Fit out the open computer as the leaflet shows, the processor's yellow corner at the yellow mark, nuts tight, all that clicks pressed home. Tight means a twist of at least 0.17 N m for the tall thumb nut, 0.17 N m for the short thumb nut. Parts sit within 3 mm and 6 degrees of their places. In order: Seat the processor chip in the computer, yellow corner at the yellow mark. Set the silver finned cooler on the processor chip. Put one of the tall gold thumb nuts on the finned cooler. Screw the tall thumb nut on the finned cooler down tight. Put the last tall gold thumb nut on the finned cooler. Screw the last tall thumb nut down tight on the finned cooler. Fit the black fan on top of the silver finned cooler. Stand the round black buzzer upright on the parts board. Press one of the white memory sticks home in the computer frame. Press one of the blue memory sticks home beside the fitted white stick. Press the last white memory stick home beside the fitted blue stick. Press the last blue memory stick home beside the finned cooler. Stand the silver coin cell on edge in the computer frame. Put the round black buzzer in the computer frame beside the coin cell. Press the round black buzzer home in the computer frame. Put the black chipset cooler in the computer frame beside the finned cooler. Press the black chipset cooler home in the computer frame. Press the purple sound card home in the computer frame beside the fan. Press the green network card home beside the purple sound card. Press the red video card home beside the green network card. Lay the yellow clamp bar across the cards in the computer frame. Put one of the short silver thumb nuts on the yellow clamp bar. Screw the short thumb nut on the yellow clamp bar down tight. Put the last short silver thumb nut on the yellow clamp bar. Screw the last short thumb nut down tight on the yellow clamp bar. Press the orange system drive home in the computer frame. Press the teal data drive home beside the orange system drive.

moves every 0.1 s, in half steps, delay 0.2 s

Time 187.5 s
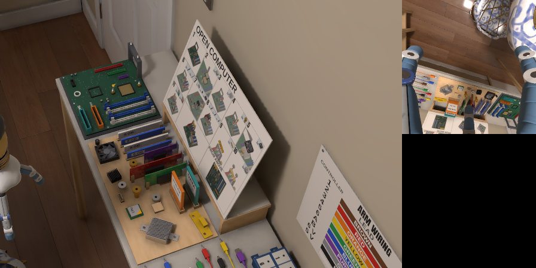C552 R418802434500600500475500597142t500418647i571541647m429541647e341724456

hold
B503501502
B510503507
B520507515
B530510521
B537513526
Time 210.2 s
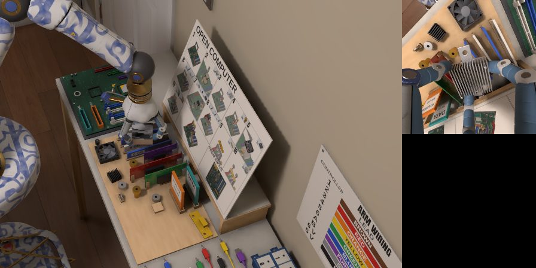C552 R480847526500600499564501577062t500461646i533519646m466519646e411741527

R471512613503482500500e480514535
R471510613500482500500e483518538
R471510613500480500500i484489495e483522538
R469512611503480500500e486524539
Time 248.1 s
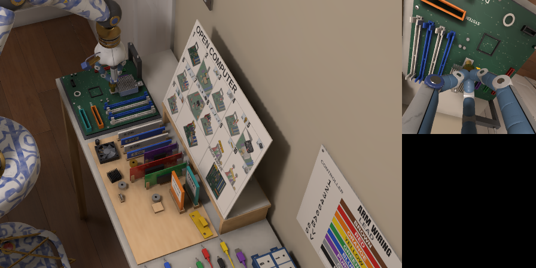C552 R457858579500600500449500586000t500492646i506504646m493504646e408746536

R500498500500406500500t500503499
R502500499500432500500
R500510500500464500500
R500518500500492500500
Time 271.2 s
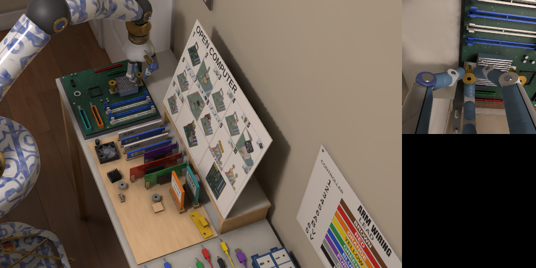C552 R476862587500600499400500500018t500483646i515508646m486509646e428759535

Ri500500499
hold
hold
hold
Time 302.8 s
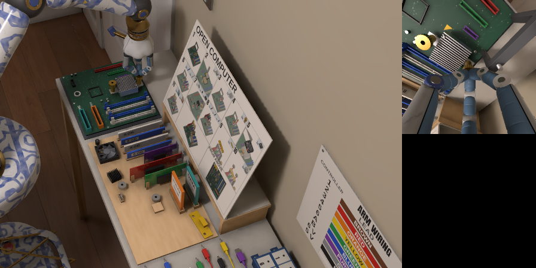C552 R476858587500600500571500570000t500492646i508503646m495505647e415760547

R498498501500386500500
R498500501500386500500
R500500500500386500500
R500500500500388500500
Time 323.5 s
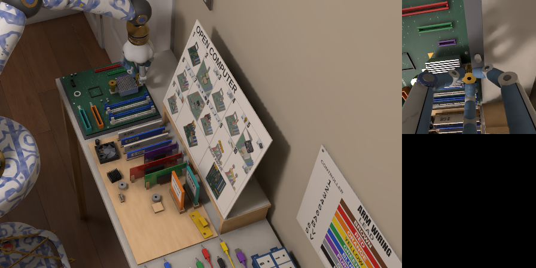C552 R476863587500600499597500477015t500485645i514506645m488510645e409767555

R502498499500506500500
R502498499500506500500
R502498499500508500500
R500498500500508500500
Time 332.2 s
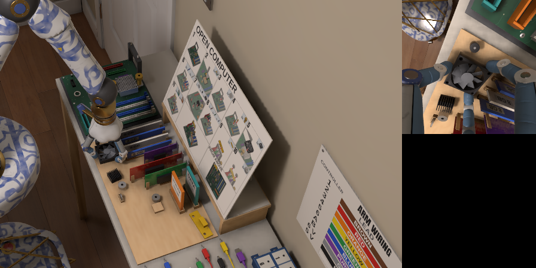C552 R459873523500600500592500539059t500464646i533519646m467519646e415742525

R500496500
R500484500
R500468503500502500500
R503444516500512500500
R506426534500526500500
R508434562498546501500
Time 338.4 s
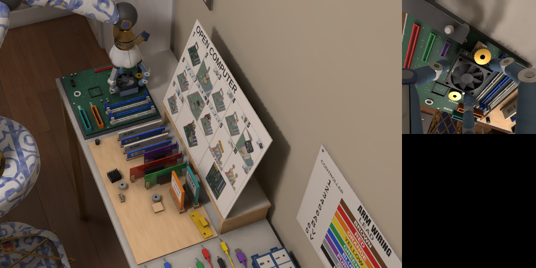C552 R467863582500600498542498409071t500457646i538522646m462521646e398766559

Rt500505500i495498500m501500500
Ri495497499m506497499
Rt500517495i477487492m523487492
Rt500529488i463479481m538478480
Rt500533485i459477476m542477475
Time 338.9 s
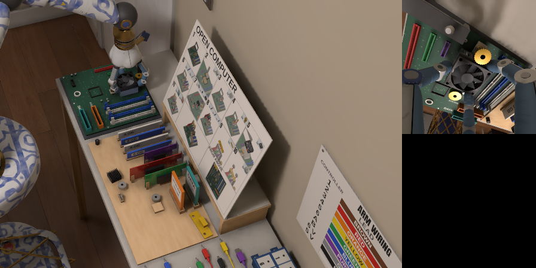C552 R467864582500600498542498409060t500464647i534519647m466519647e398766559

Rt500529488i463480480m538480480
R500498500t500525490i466482483m534482483
Rt500523491i468484485m532483485
Rt500521492i470485487m531484487
Ri471485487m530485487
R500496500t500520493i471485488m529485488
R500490500
R500488500i471486488
R499486498
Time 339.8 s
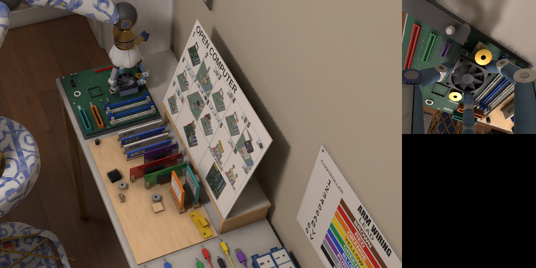C552 R467864582500600498542498409057t500465646i533518646m467518646e397766559

R499484498
Rt500519493i472486488m528486488
Ri473485488m527485488
Ri474485489
hold
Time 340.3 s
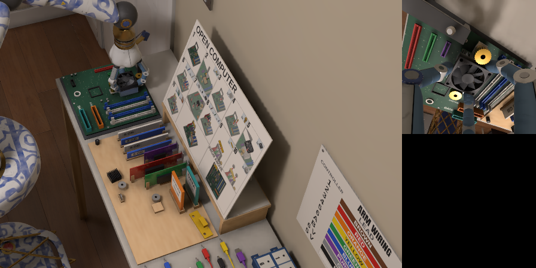C552 R467861582501600498542498409057t500465646i533518646m467518646e397764558

Ri473485488m528485488
hold
R500502497
Rt500520493i472485488
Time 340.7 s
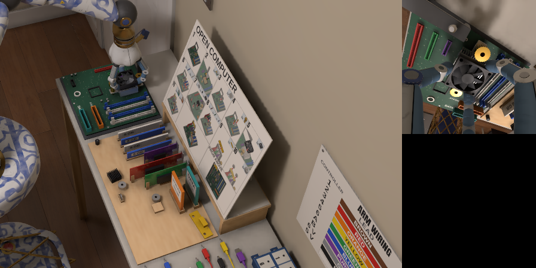C552 R467862582500600498542498409057t500465646i533518646m467518646e397764558

hold
hold
R500484500
R499470496500502500500
R495466467500506500500
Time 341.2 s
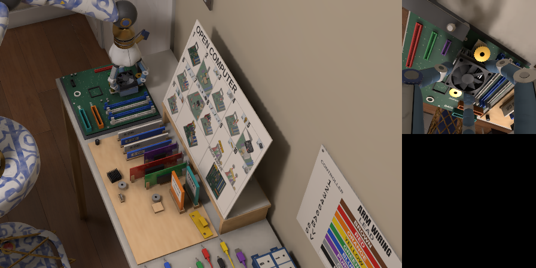C552 R467862582500600498542498409057t500465646i533518646m467518646e397764558

R491472434500510500500e483464480
R488488407498514501500
R486504396498516501500
R487512390498518501500
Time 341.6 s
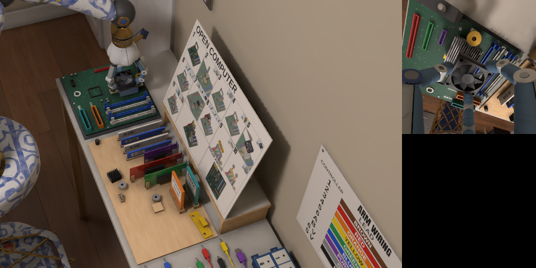C552 R466855573500600499537499407057t500465646i533518646m467518646e394757554

R487512390498518501500
R487512390497518500500
R487512390497518500500e509480477
R485510391498516501500e514484477
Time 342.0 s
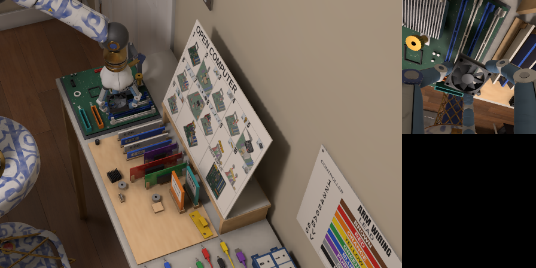C552 R463858550500600499525499403057t500465646i533518646m467518646e395750547

R486512393498516501500e522486476
R490520406497516500500e529492478
R491530426497512500500
R493544456498508501500
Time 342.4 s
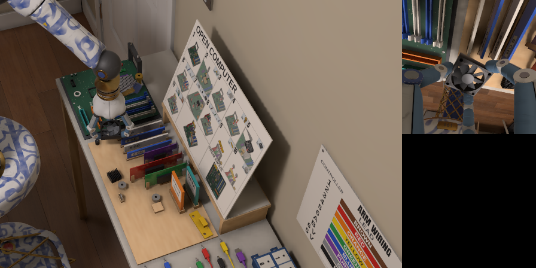C552 R460861527500600499513499401057t500465646i533518646m467518646e400746542

R497552479
R500544494
R500528500
R500516500
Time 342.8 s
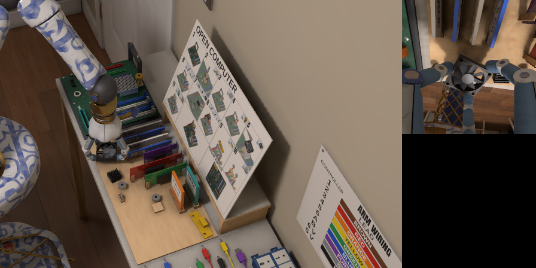C552 R459870519499600498508498400057t500465646i533518646m467518646e407750542

R500508500
R500504500
hold
hold
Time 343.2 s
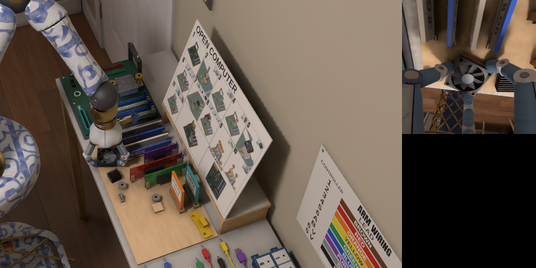C552 R459873519499600498508498400057t500465646i533518646m467518646e409751542

Rt500510497i485493496m515492496
Rt500499500i499500500m501500500
Ri501500500m499500500
Rt500499500i501501500m499501500
Rt500498500i502501500m499501500
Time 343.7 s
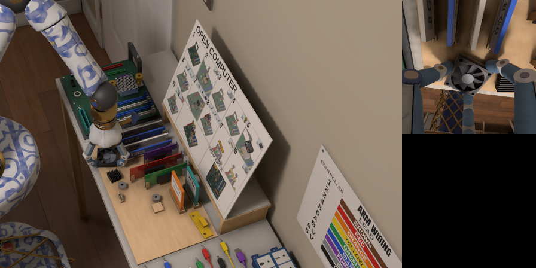C552 R459873519499600498508498400060t500464646i533518646m465518647e409751542

Rt500497500i502501500m499501500
Rt500497500i503502500m499501500
Rt500497500
Rt500493501i506504501m497502500
Rt500492501i506504501m498502500
Rt500492501i506505501
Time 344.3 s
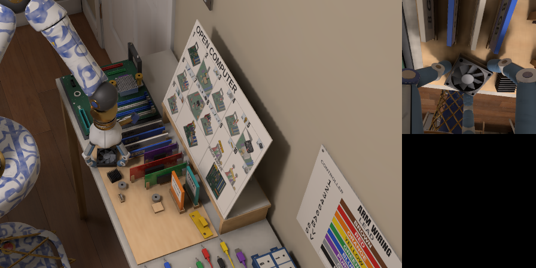C552 R459874519499600498508498400066t500460646i536520646m463520647e409751542

Rt500493501i505504501m500502500
Rm500501500
Ri503503501
Rt500499500i501501500
Rt500505499i494497499m506497499
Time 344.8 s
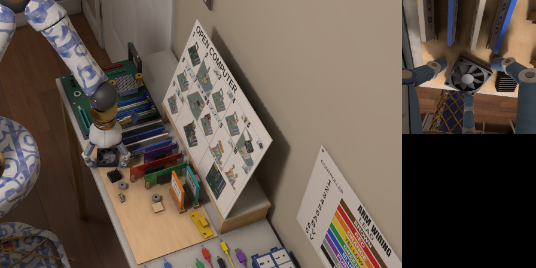C552 R459873519499600498508498400076t500453647i540523647m462522647e409751542

Rt500511498i486492497m513492497
R500494500t500517497i479488495m520489495
R500478500t500513498i485491496m515492496
R500454506500496500500t500503500i492497499m508498499
R503428516500488500500t500495501i501503501m498503501
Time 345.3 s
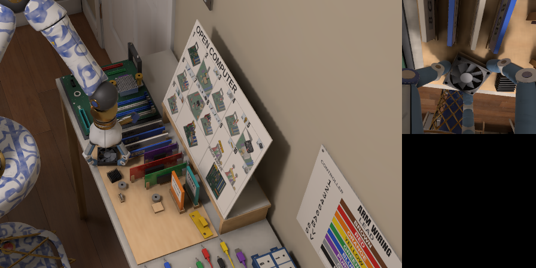C552 R459872519499600498508498400060t500462645i534518645m467517645e408750541

R511424541500474500500t500503500i491497499m509497499e449474494
R519444571498454501500t500517495i475488491m525488490
R524466595500438503500t500531488i461478479m539479478
R527480604501430502500t500529487i458479476m541480475
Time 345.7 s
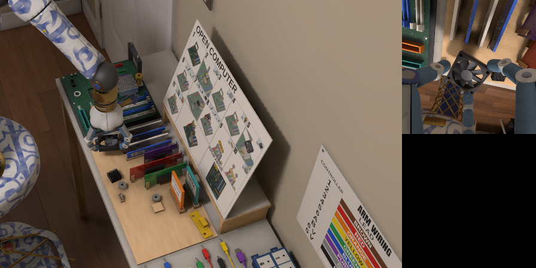C552 R461858527500600498527498404057t500465645i534517646m467515646e398744540

R528486606503430500500t500516493i460484478m539486478
R526488607503430500500t500503500
R526490607503430500500t500498503i461490480
R526490607503428500500
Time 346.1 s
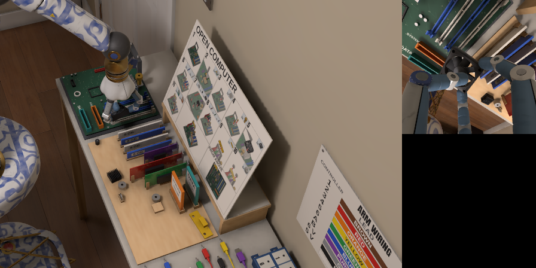C552 R467854549500600498571499429034t500490635i532505644m468504643e399747543

R526490607503428500500e521532524
R526490607503430500500
R525494602503434500500t500499501
R523502594503438500500
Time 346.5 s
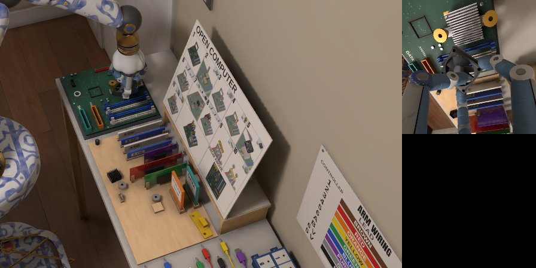C552 R472852572500600498597500474035t500490635i532505644m468503643e403754548

R518512569503452500500
R511524538503474500500
R505524515504490499500
R501516504
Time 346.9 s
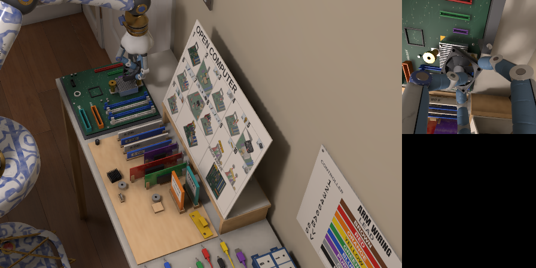C552 R476854587500600498600500508035t500490635i532505644m467503643e409762551

R497514503
hold
Ri462492481
hold
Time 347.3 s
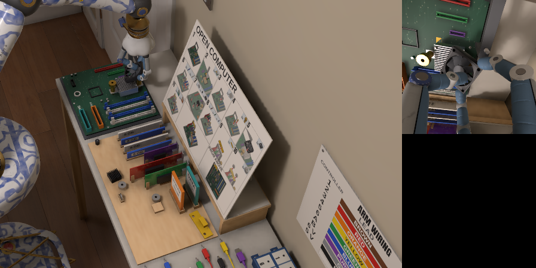C552 R476855587501600501600499509035t500489635i532504643m467502643e410761551

hold
R497526505494500502500
R497538505
R495548504i463493483
R494554502491500502500i465494485m543494478
